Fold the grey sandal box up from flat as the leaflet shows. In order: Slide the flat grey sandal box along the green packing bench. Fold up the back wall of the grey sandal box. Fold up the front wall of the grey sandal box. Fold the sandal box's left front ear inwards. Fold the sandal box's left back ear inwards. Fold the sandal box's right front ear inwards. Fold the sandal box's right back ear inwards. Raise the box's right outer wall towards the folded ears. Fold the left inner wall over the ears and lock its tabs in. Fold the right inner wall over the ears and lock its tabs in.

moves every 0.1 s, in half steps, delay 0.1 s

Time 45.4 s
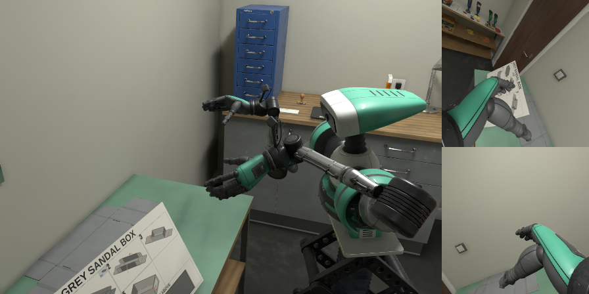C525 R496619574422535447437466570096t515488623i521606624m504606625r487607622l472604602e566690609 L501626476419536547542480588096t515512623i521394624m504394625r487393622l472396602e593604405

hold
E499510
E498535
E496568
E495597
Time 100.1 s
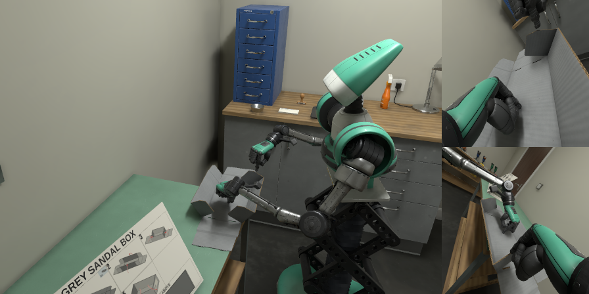C525 R544703629472593476430463439000t521544581i517549625m506543574r490540566l478539560e648695680 L512728594493597523523524406000t521457581i518456623m507457575r490459566l478461560e585695511

R422488550506508494500 Li500498500
R404496550507510491500
R397498548507510489500e397496512 Li499498501
R395498548507510489500e396492504 Li499497501
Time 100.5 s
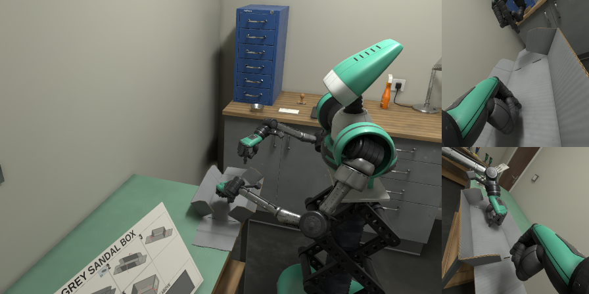C525 R527702639476595481425470442000t521544581i517548624m506543574r490540566l478539560e630694684 L512727594493597523523524406000t521457581i518456623m507457575r490459566l478461560e585695511

R393498546509510489500e396486500
R393502544511512487500e395478494 Li499496501
R391506543511514483500 Li498493502
R391508541513514481500 Li498492502
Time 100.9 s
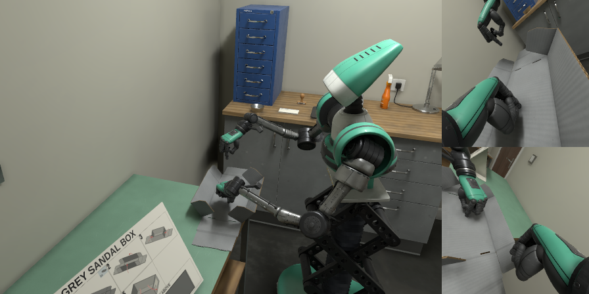C525 R505702649485598489418482446000t521544581i517548624m506543574r490540566l478539560e607689683 L512727593493597523523524406000t521457580i518455623m507457575r490459566l478461560e585695511

R393512539513514481500
R399518536513514481500 Li498492503
R420536526511512485500 Li499494502
R451558514507508491500
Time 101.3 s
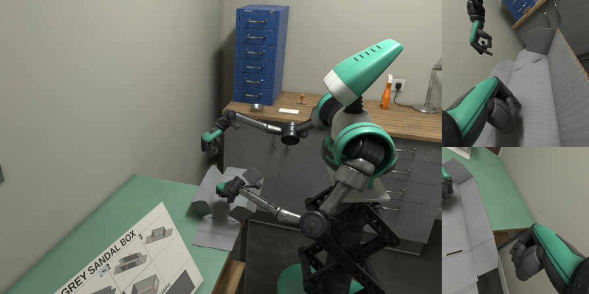C525 R486705657499600498412498453000t521544581i517548624m506543574r490540566l478539560e587680677 L512727593493597524523524406000t521456580i518454624m507457575r490459566l478461560e585695511

R482570503
R508564495 Li498492502
R529550490502500500500
R545532486
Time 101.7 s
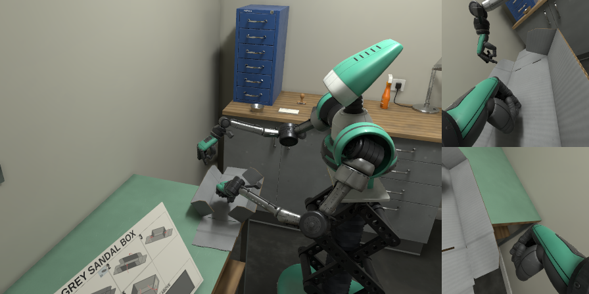C525 R487717656500600500411500455000t521544581i517548624m506543574r490540566l478539560e589683676 L512727593493597524523524406000t521456580i518454623m507457575r490459566l478461560e585695511

R553514484500500502500 Li498489503
R553498482498500504500 Li498493503
R550488478496500504500i499503501 Li497488504
R548484474496500504500 Li498493502
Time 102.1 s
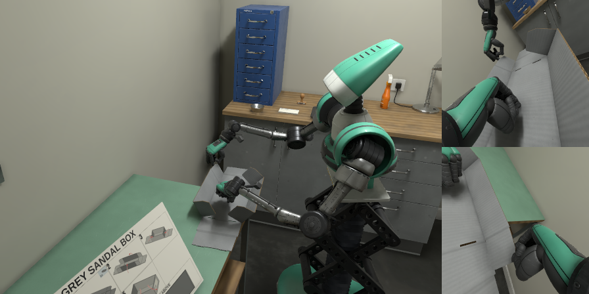C525 R498717653497600499411497455000t521544581i517549625m506543574r490540566l478539560e601688680 L512727593493597524523524406000t521456580i517454624m507457575r490459566l478461560e585695511

R544484467496500504500 Li498492502
R535486459496498506500i500501500 Li498492502
R518486452494498506500 Li497488503
R502486448494500506500i500498500 Li498493502
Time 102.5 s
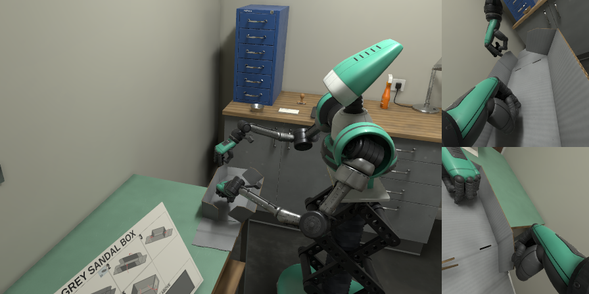C525 R506713645492600497411491455000t521544581i517552625m506543574r490540566l478539560e608691681 L512727593493597523523524406000t521456580i518453623m507457575r490459566l478461560e585695511

R484488447496500506500i501495499 Li498490503
R468490450496500504500i501495499 Li499497502
R454494453496500504500i501496498 Li499498502
R446502456i500501500 Li499499501
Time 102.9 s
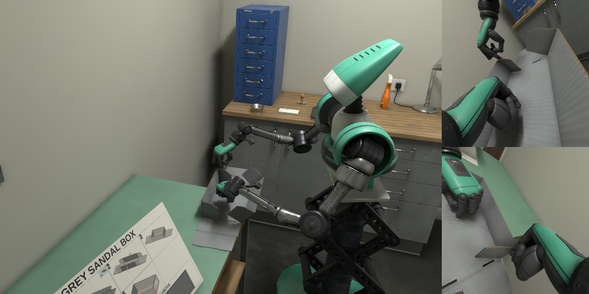C525 R501711635488599494412487455000t521544580i518544623m506543574r490540566l478539560e603693676 L512727594493597523523524406000t521456580i518454623m507457575r490459566l478461560e585695511

R445512462i499503501 Li500499500
R445520468 Li500502499
R465502495i499504501 Li500501500
R494470531500500500500 Li500501500
